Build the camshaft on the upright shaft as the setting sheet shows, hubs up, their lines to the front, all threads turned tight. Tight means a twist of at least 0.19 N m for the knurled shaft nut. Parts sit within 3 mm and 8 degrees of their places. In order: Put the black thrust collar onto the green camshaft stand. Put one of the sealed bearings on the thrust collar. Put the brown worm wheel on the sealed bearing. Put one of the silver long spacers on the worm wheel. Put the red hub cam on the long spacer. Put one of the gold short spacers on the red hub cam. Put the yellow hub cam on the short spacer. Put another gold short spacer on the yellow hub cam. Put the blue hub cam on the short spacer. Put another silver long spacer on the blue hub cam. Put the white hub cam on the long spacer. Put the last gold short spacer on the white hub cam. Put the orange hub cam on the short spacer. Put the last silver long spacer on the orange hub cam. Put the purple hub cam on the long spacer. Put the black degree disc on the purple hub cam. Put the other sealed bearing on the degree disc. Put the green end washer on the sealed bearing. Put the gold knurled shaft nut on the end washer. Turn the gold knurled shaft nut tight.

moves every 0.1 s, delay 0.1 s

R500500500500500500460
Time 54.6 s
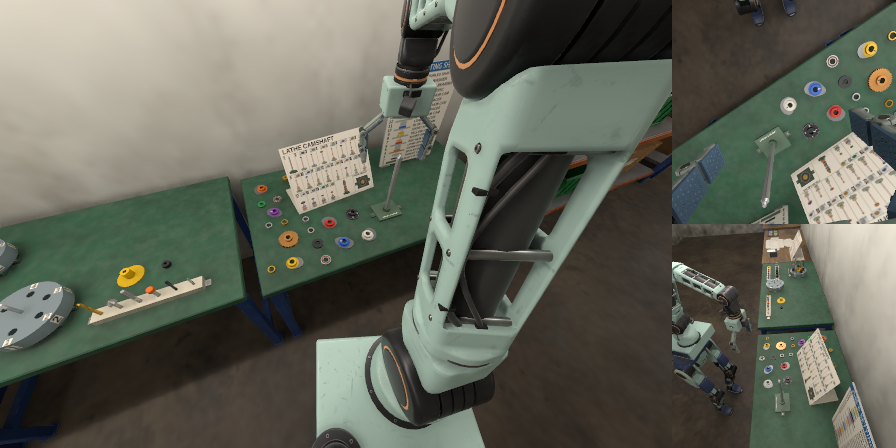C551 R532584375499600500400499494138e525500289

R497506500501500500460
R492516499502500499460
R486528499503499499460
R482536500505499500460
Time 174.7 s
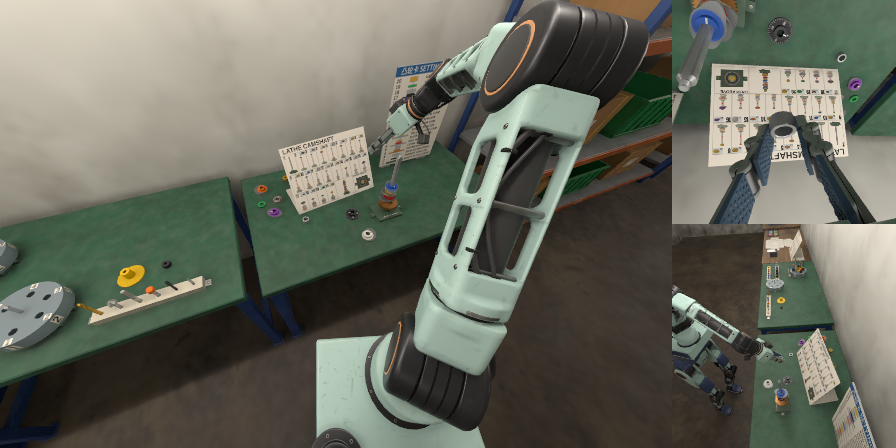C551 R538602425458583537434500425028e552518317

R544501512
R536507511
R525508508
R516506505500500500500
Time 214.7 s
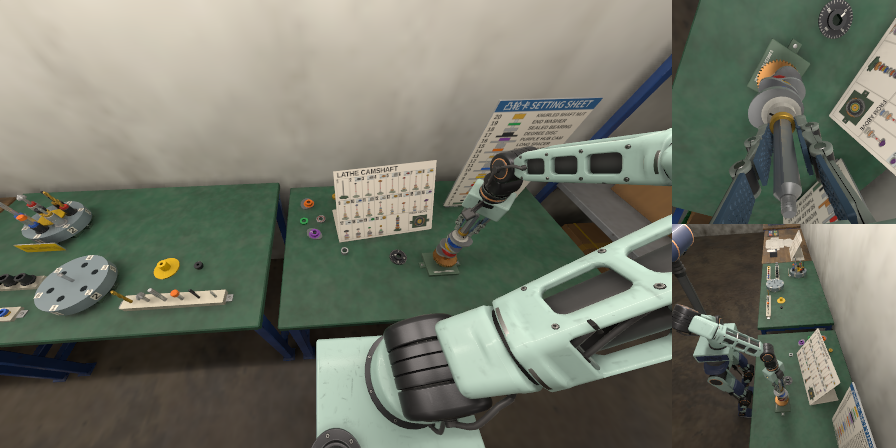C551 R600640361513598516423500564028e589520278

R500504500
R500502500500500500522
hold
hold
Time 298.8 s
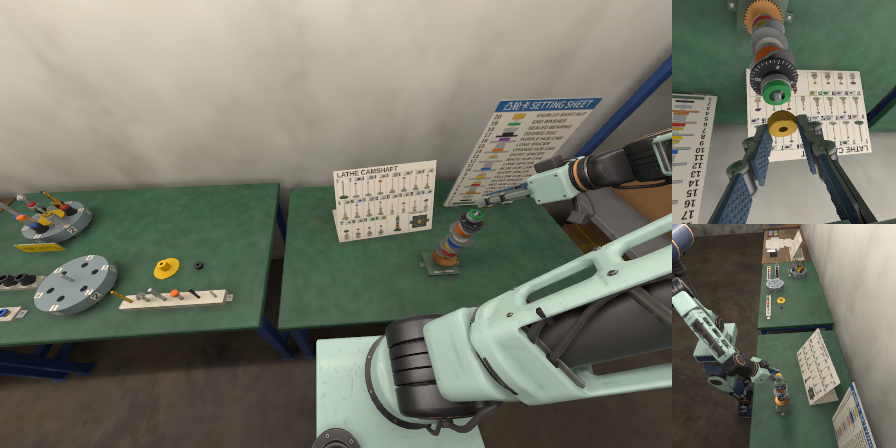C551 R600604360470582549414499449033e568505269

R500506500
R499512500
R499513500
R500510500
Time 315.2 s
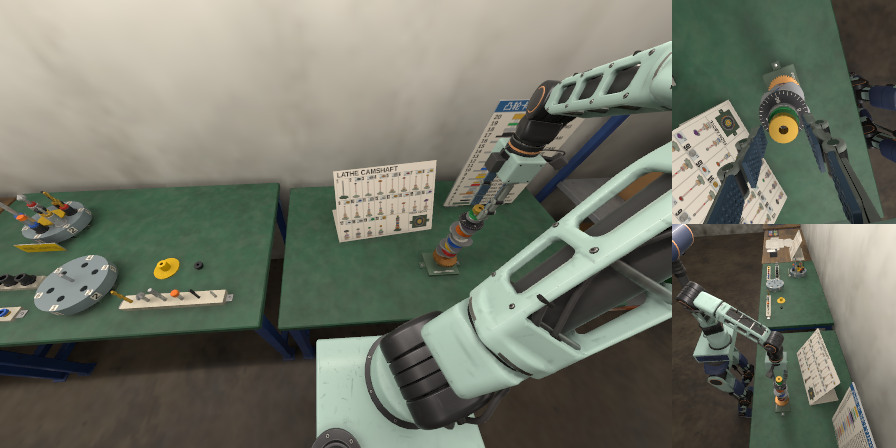C551 R599613361500600500508500400046e571509284

hold
hold
R500500500500501500460
R500501500500501500460
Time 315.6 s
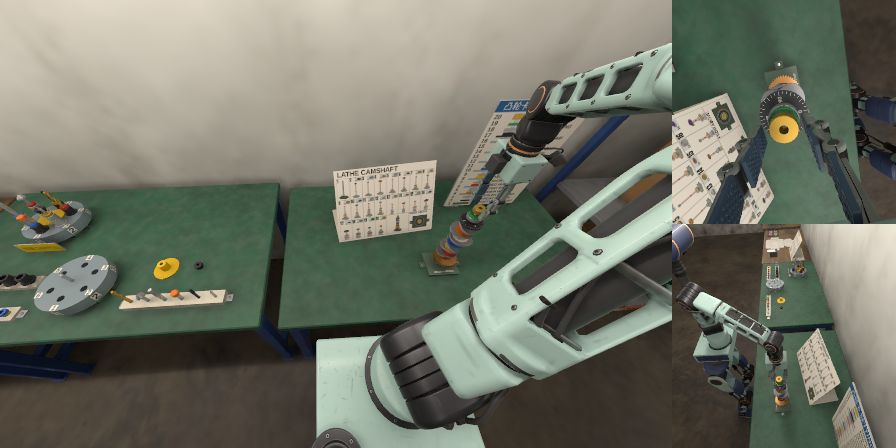C551 R599613361500600500510500401046e571509284

R500501500500500500460
R500500500500500500460
hold
hold
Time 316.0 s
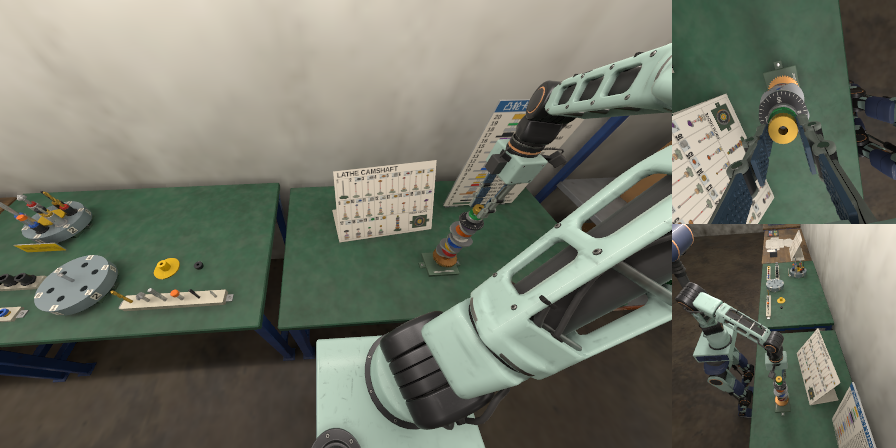C551 R599613361500600500510500400032e571509284

hold
hold
R500500501500516500500
R500500501500534500500
R500500501500546500500
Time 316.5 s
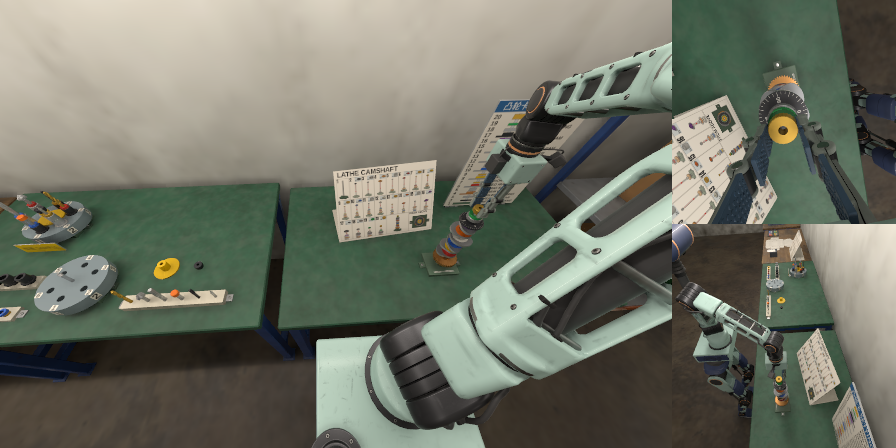C551 R599613361500600500493500400032e569509286

R500500500500552500500e492497504
R500500499500554500500
R499500499500555500500
R499500498500555500500
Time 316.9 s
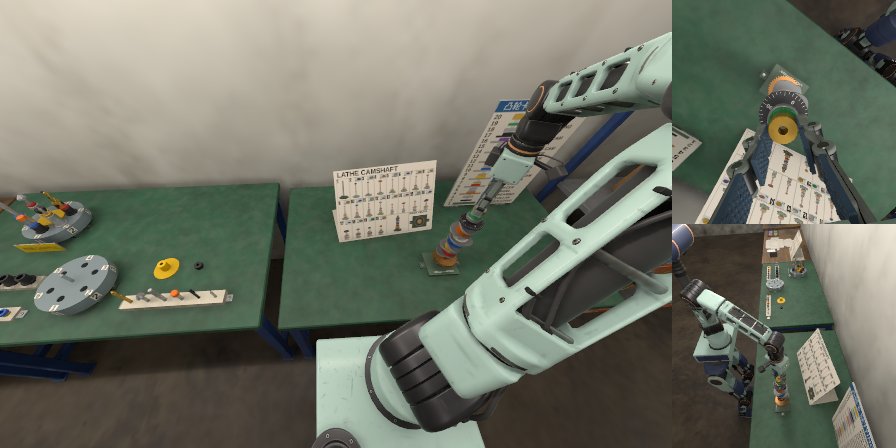C551 R599613361500600500426500433032e566508288

R498500498500555500500
R498500497500556500500
R497500497500555500500
R496500497500555500500
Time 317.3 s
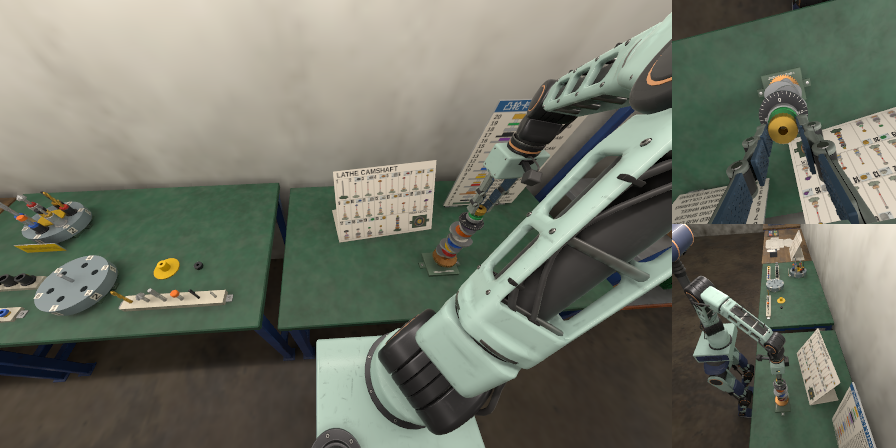C551 R599613361500600501400500510032e561507290

R495500497499555500500e493499503
R495500497499556501500
R494500497499555501500
R494500498499555501500
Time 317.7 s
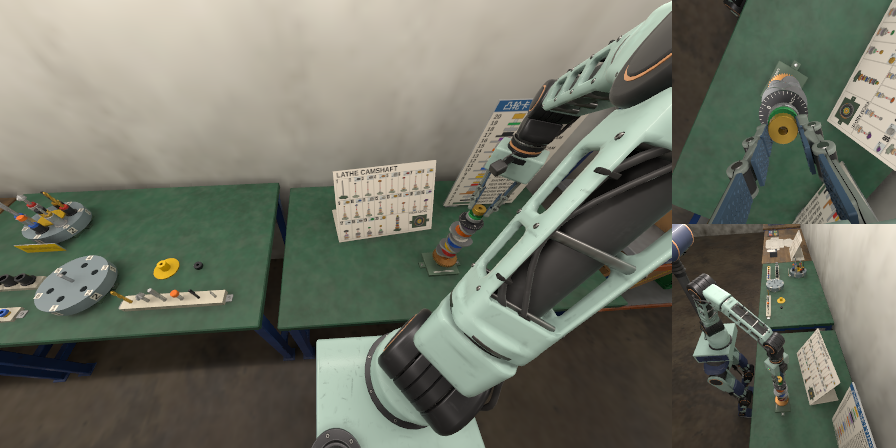C551 R600613361501600501440500580032e558506292

R493500498500554501500
R493500499500554501500
R493500500500555501500
R493499500500556501500
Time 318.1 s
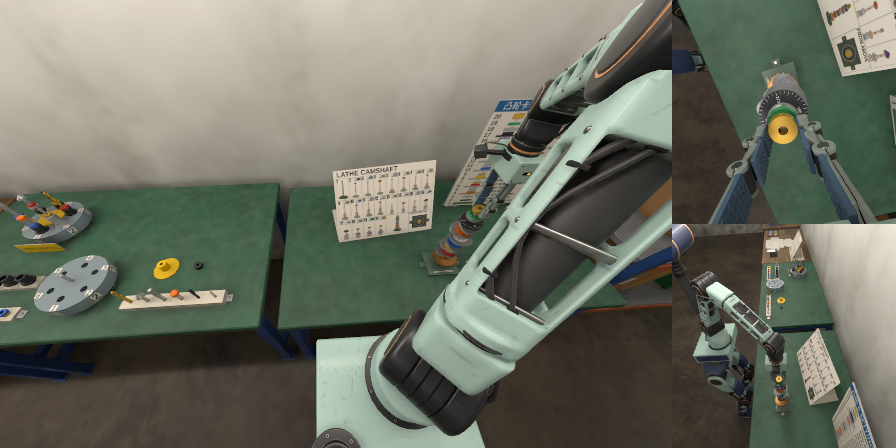C551 R600613361501600500529500596032e554506295

R493499501501555501500
R493499501501555501500e495499502
R493499502501554501500
R494499503501555500500
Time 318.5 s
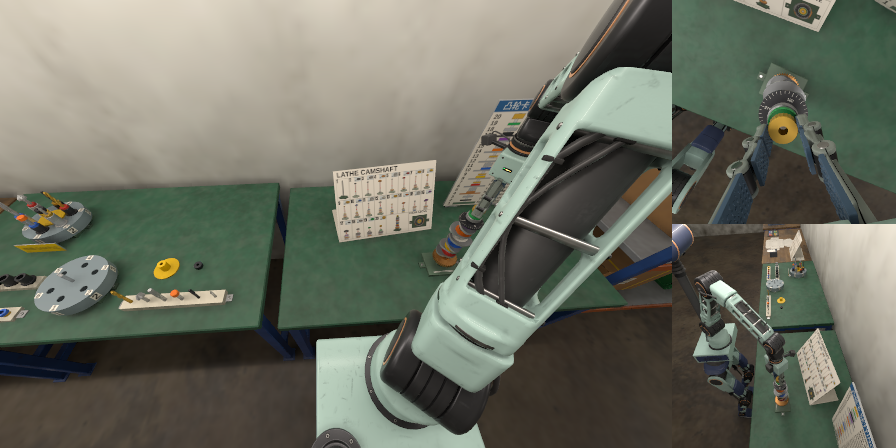C551 R599613360500600499590500543032e552506297

R494499503501553500500
R495499503501547500500
R496499503501539499500
R496499503501528499500
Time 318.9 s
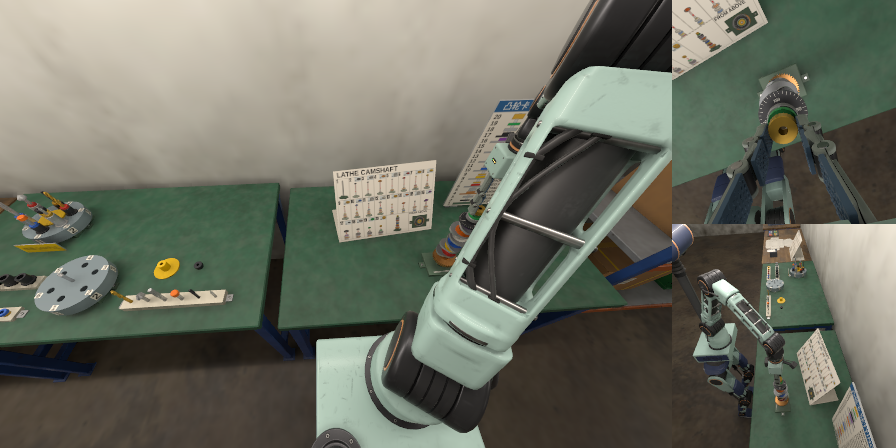C551 R599613360499600499598500481032e549506299

R497499503501518499514
R497499503501508500500
R497500502500502500500
hold
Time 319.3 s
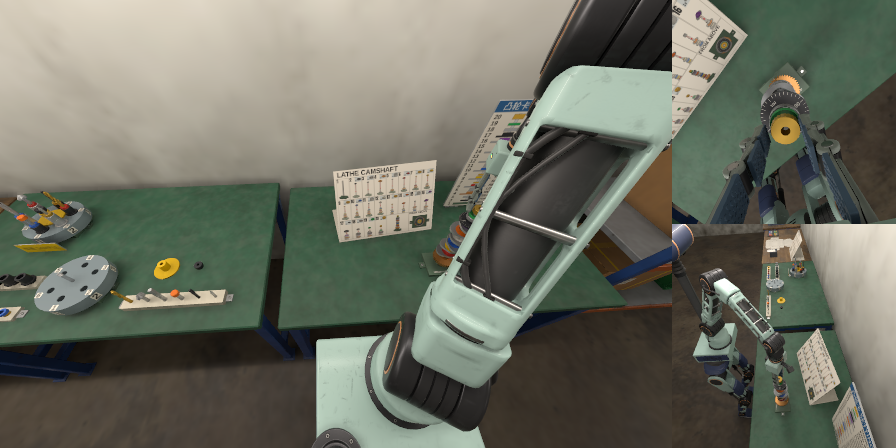C551 R598613361499600500591501458046e548506299

hold
hold
hold
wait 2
R500500500500497500500
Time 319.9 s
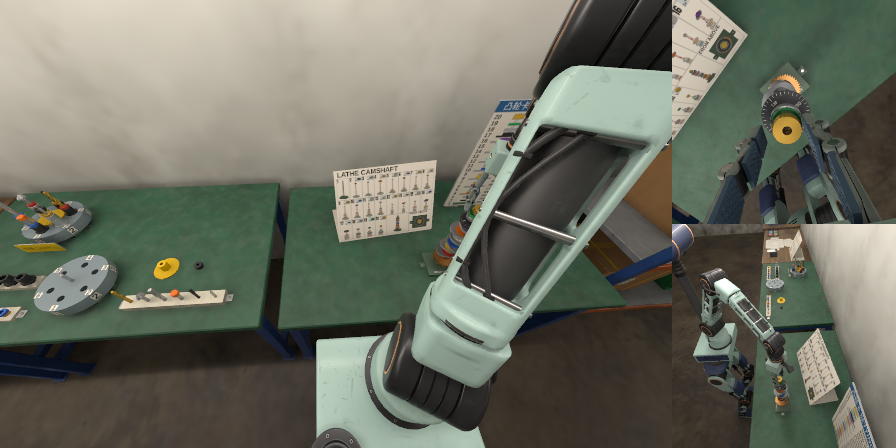C551 R598613361500600500591500459046e548506300

R500500500500483500500
R500500500500468500500
R500500500500456500500e508499494
R501500500500449500500
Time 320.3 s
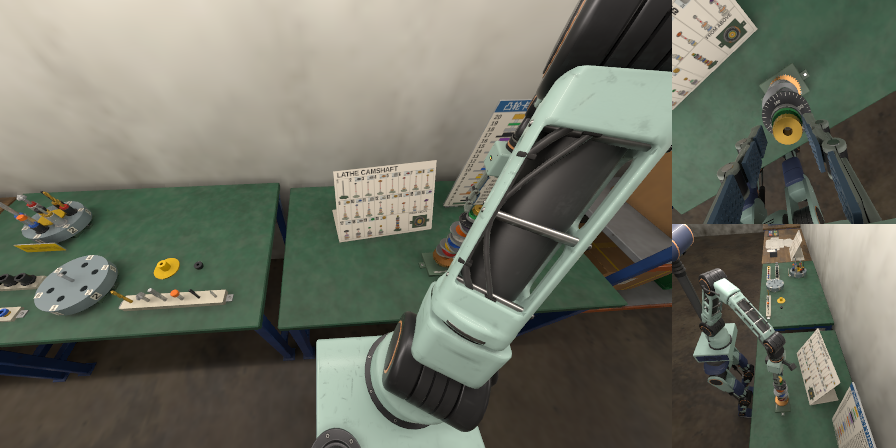C551 R598613361500600500600500491046e550506298

R501500500500445500500
R500500500500444501500
R499500500500445501500
R500500500500446500500
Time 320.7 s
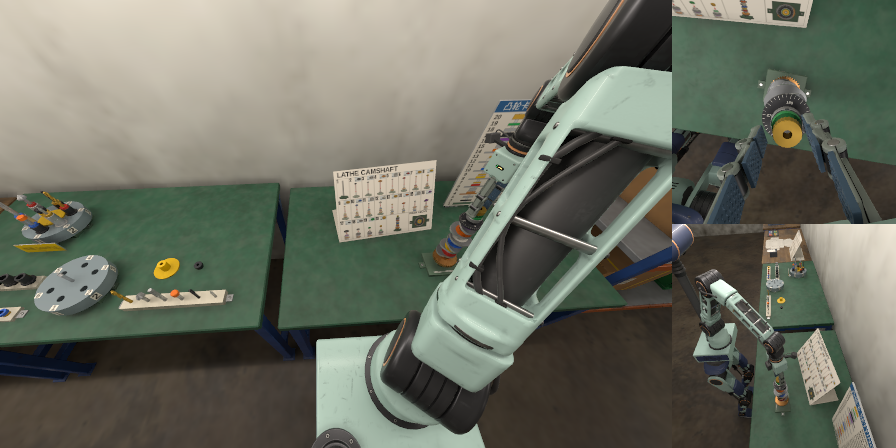C551 R599613361500600500575500566046e553506296

R500500500500445500500
R500500500500445500500
R500500500500444500500e510501494
R500500500499445500500
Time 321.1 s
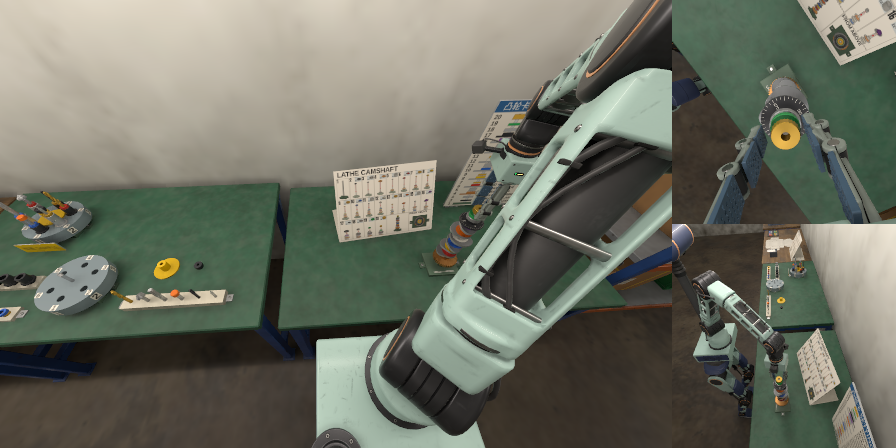C551 R599613361500600500491500600046e556506293

R500500500499445500500
R500500501500446501500
R500500500500445501500
R500500499500445500500
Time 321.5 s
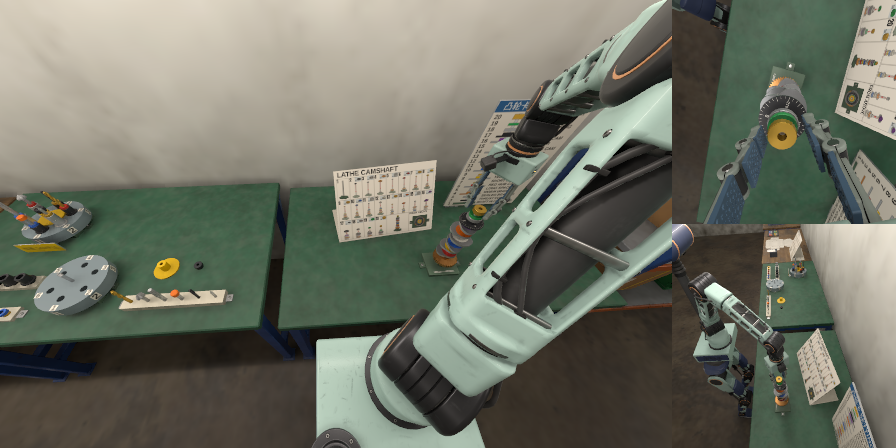C551 R599613361500600500428500569046e560506292

R500500500500445500500
R500500500500446500500e511502494
R500500500500445500500
R500500500500445500500
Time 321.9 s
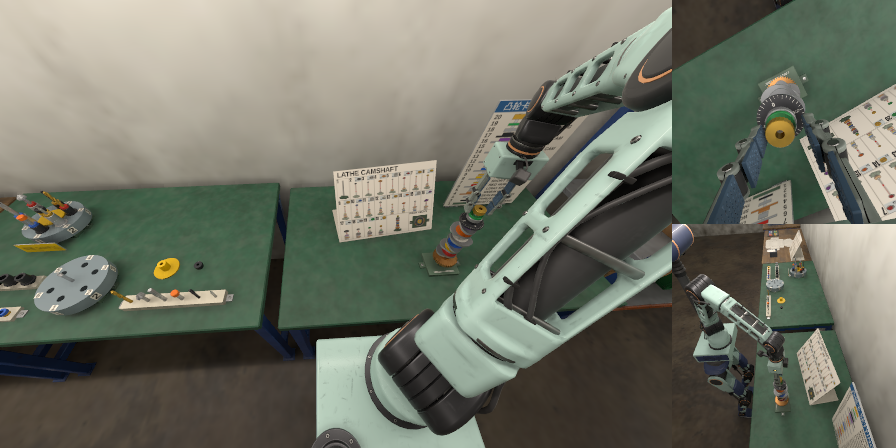C551 R598613361500600500400500493046e563507289

R500500500499445500500
R501500500499446500500
R500500500500445500500
R500500500500446500500e513504492
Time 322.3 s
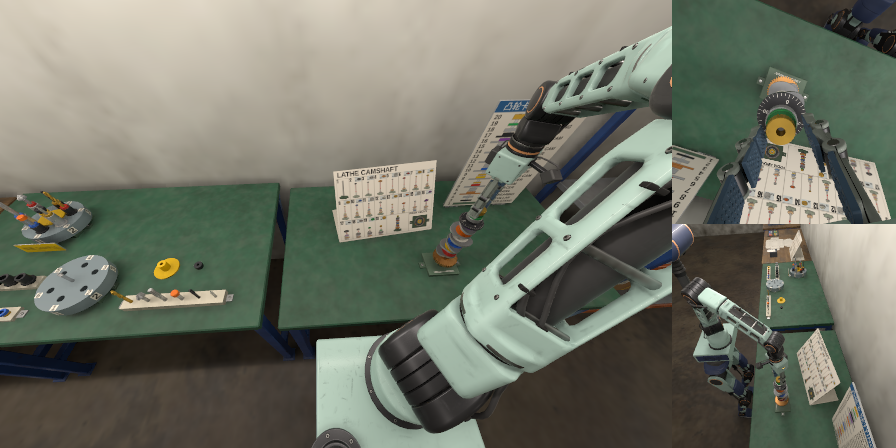C551 R599613361500600500446500416046e567508287

R500500500500452500500
R501500500500461500500
R500500500500472500500
R499500500500483500500
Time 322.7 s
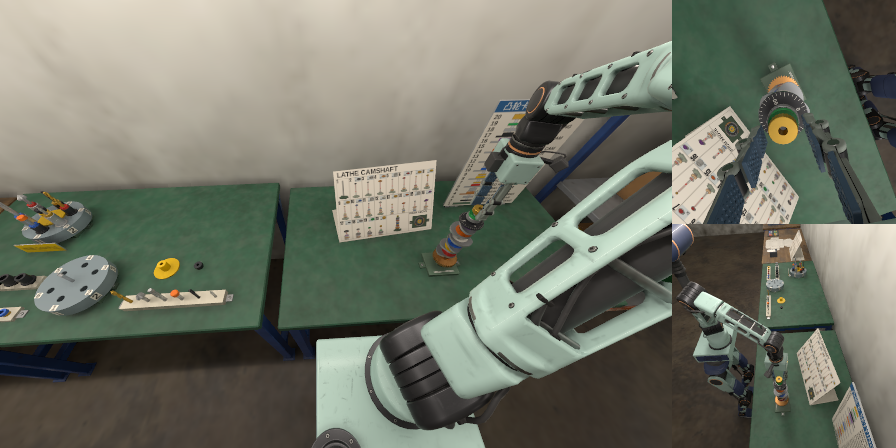C551 R599613361500600500502500400046e571509284

R500500501500492501500
hold
R500500500500500500500
R500500499500500500460
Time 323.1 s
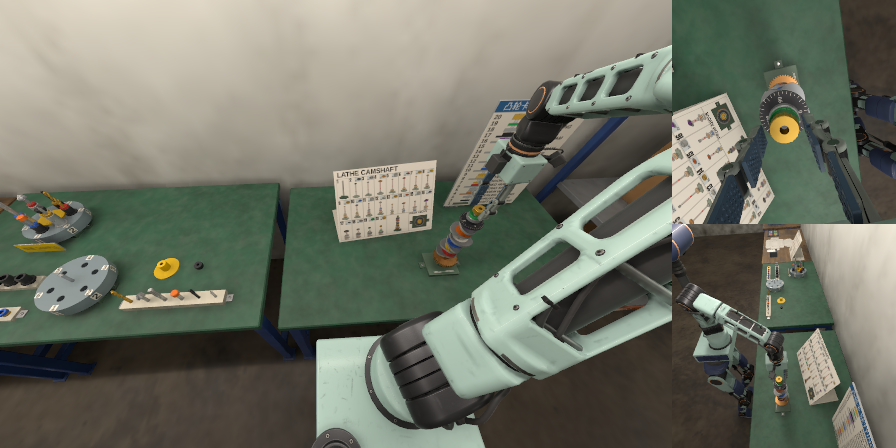C551 R599613361499600500510500400046e572510284

R500500500500500500460
R500501500500500500460
R500501501500500500467
hold
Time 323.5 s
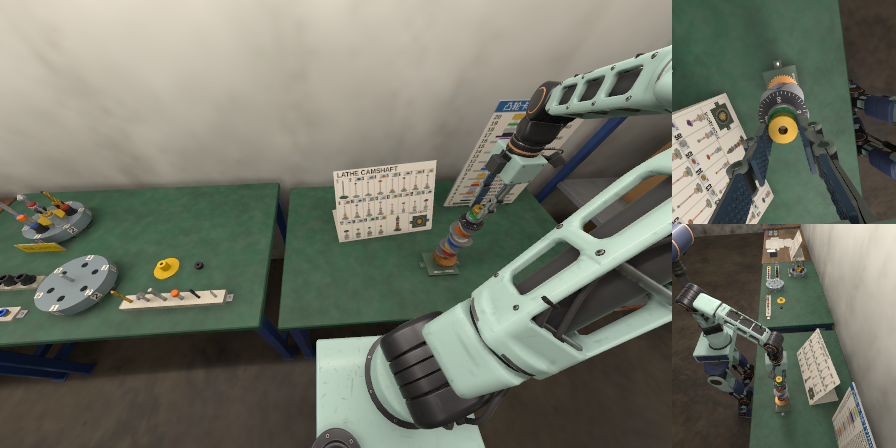C551 R599613361500600500510500401032e572510285

hold
hold
hold
R500501501500516500500
R500501501500533500500
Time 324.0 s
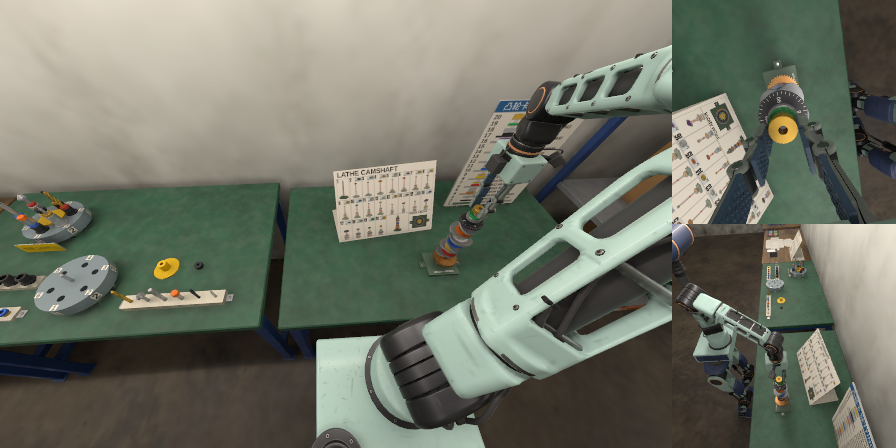C551 R599613361500600500507500400032e571510285

R500501501500545500500
R500501500500551499500
R499501499500553499500
R499501499500554500500
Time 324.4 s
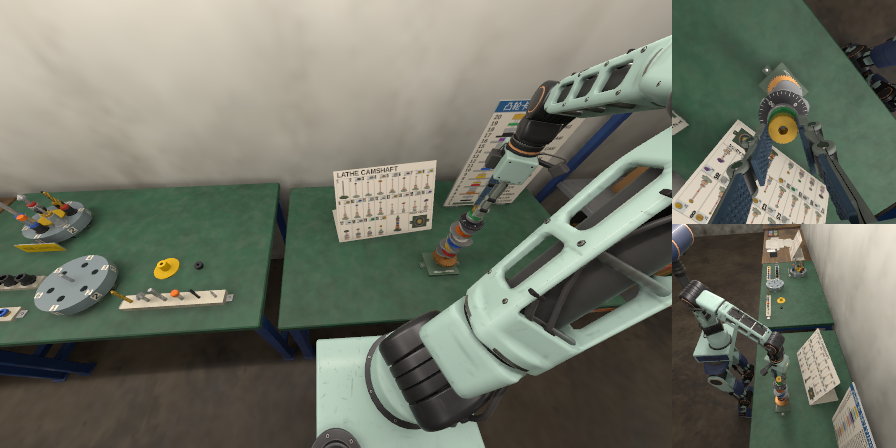C551 R599613361500600500434500425032e566508287

R499500498500554500500e492498504
R498500498500555500500
R498500497500554500500
R497500497500554500500
